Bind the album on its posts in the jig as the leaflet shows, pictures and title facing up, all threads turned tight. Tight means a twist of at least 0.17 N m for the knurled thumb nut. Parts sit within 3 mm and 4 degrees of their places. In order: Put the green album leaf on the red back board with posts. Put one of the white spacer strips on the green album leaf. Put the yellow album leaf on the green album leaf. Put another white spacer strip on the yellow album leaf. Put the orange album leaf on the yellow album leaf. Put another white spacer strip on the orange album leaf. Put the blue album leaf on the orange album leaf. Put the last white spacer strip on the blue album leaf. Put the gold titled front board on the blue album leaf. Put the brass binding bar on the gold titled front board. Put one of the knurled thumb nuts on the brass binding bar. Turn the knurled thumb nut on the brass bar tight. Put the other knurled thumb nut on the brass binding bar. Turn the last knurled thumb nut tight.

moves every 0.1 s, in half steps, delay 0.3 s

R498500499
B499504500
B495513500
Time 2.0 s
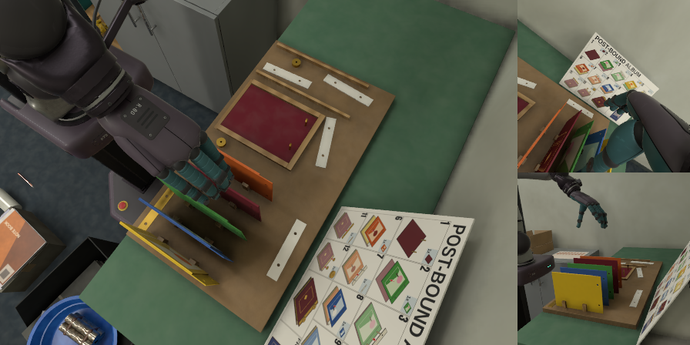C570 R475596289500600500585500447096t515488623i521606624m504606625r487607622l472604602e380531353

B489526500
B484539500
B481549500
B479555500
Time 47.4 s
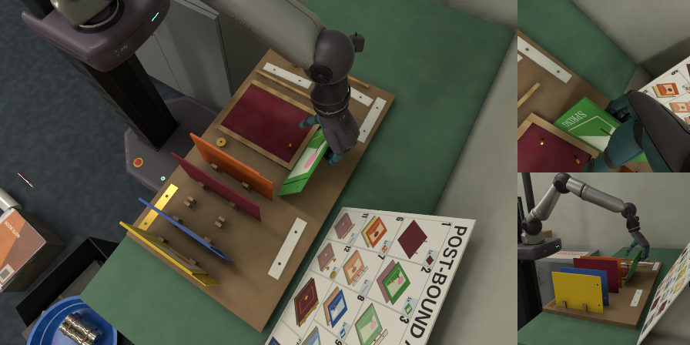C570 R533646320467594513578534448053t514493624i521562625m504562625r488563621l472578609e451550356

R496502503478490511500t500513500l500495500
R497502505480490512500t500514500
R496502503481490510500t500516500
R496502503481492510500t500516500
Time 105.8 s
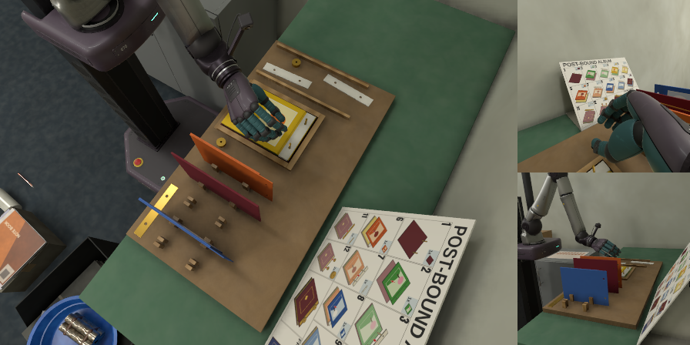C570 R507639327575558468492459409024t515527625i521566625m504566625r488566621l472568610e446537371

R397520531498552449500
R396520533500542454500e551562498
R395518530503528465500e542546511
R394516527505514478500e534528525
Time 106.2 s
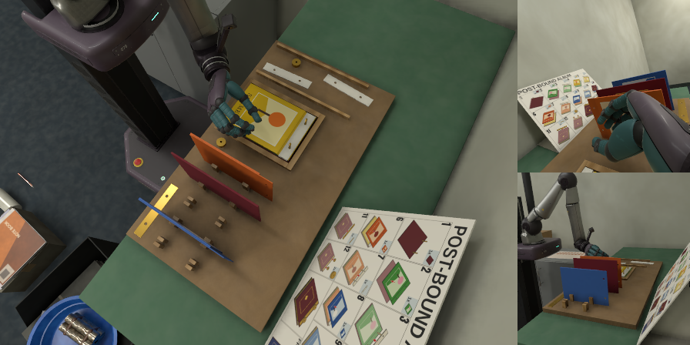C570 R492641329572537442452466419022t515528625i521565625m504565625r488566621l472568610e457547369

R392516519508504486500e529524527
R391518507509496487500e531530526
R400520487511490483500e531542510
R413524464513484480500e524554481
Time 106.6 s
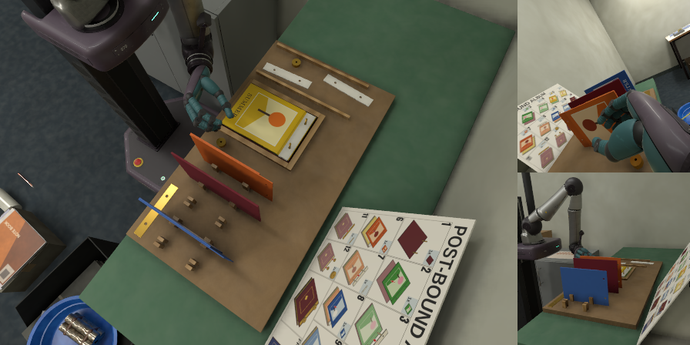C570 R475643334569525431435478427022t515528625i521565625m504565625r488566621l472568610e464555369

R433526443515478476500
R452528433516476475500
R471520448512482482500
hold
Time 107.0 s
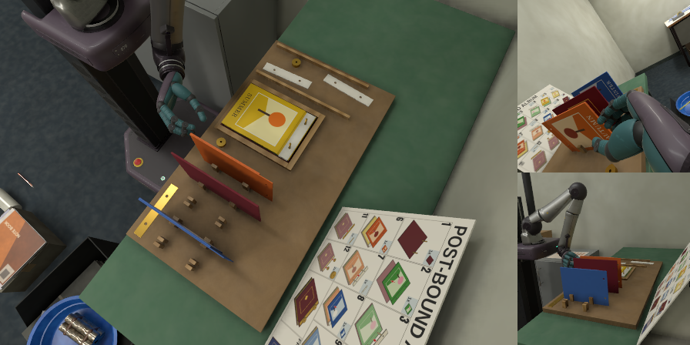C570 R460647332575522438439489422022t515528625i521565625m504565625r488566621l472568610e469561371

hold
R496500498
hold
hold
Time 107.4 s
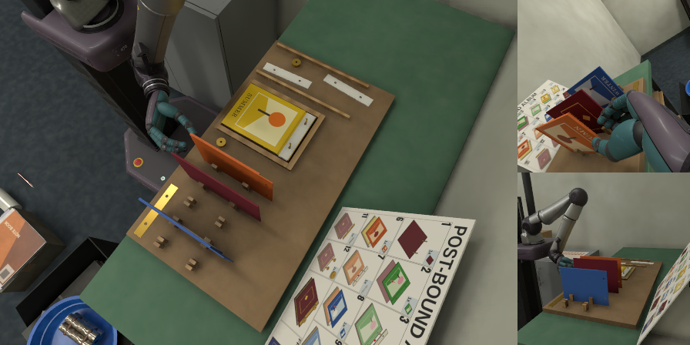C570 R455650324583517446446499416022t515528625i521565625m504565625r488566621l472568610e469568363

R514500487501500498500t500503499i500499500r500497500l500496500
R532500474t501507498i500496499m500498499
R549500463t500502500i500499500m500499500
R558500461502500501500t500504499i500498499m500499500
R563500459t500504499i500498499m500499500
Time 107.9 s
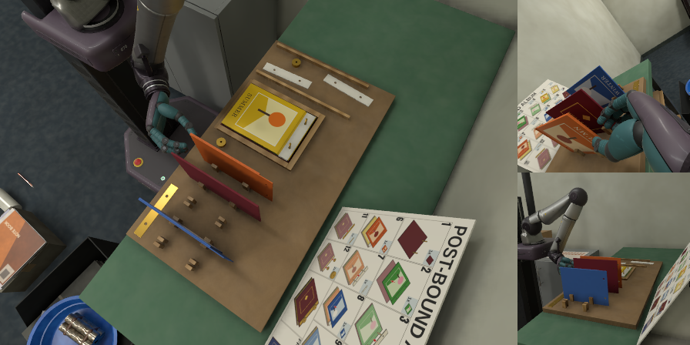C570 R456650323583517447446500416020t515530624i521564625m504565625r488564621l472566610e468568362

R565498460t500499500i501500500m500501500
R562498461t500501500i500499500m500499500
R556498464t500502500
R538498475
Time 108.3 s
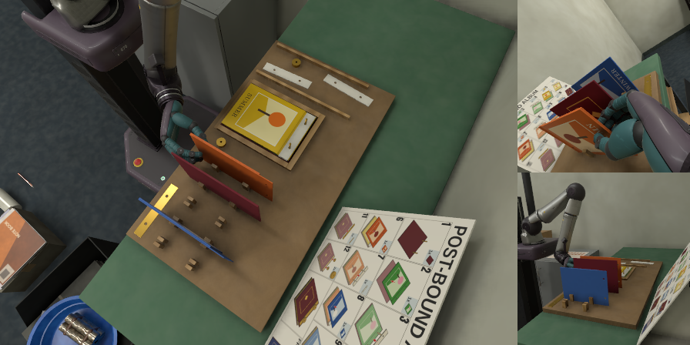C570 R466650317583518447446500416012t516535623i521561624m504563625r488563621l472564610e466562364

Rt500496501i500503501m500501500
Rt500499500i500501500m500499500
Rt499496501i500502501m500501500
R498500499t500502500i500499500m500499500
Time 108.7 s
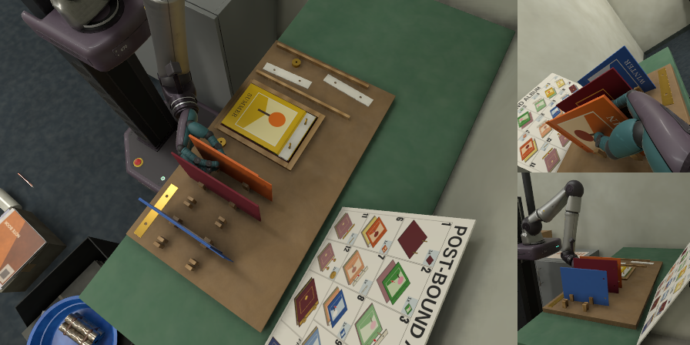C570 R475650311583518447446500416010t516536623i521561624m504563625r488563621l472564610e464559365

Rt500505499i500498500
Rt500503500i500495500m500496500r500496500l501494500
Rm500496500
Rt500500501i500496500m500496500r500495500l500494500
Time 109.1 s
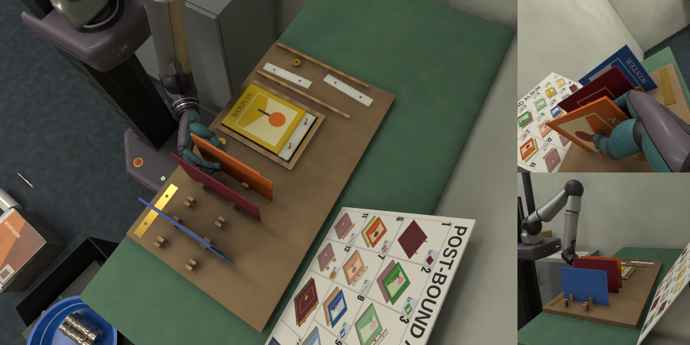C570 R475650311583518447446500416013t515534624i521562625m504563625r488563621l472564610e464558365

Rt500502501i500495500m500496500r500495500l500494500
Ri500495500m500496500r500495500l500494500
Rt500504500i500495500m500496500r500495500
Rt500500499i500500499m500496500r500495500
